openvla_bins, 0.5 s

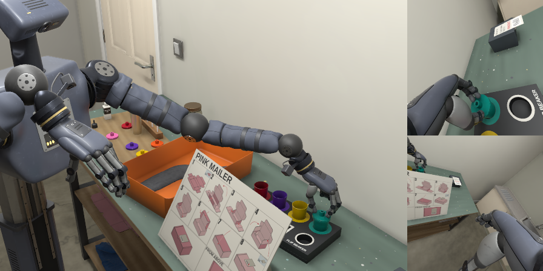R -208 89 870, 2 90 44, 96 11 -26, 96, tips 15 -12 123, 21 106 124, 4 106 125, -13 107 122, -28 104 102. L 355 227 1340, 6 91 41, -91 -12 40, 25, tips 15 -26 124, 24 -67 125, 7 -66 125, -10 -42 58, -22 -41 54. Base. Camera 1783, -2 -90 -44

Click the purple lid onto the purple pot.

128 128 128 128 128 128 255 128 128 128 128 128 128 128 128 128 128 128 128 128 128 128 112 78 126 129 140 136 73 128 127 128 128 128 128 128 128 128 128 129 130 128 128 131 128 128 128
